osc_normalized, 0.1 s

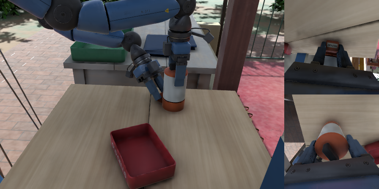R 675 -127 115, 0 0 -100, -2 -100 0, 79. L 641 -83 23, 42 -57 -70, 81 59 0, 32. Base. Camera 466 -804 457, 12 85 -51, 99 -14 1

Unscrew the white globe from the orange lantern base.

[-0.002, 0.000, -0.001, 0.000, 0.000, 0.000, -0.84, 0.000, 0.000, 0.000, 0.000, 0.000, 0.000, 1.00, 0.000, 0.000, 0.000]
